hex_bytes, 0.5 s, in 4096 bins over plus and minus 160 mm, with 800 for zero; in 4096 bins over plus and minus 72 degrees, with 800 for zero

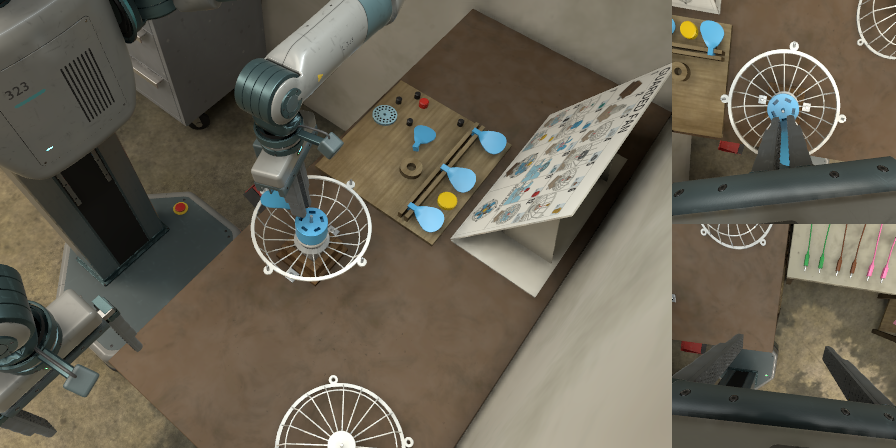R -296 715 164, 0 100 0, -63 0 -78, 128. L -37 783 478, 13 99 -5, -36 0 -93, 11. Base. Camera 952, 3 87 49, 100 -3 0

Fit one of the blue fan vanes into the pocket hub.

8008008008008008000007E47FB8E0800800800EEE800800800
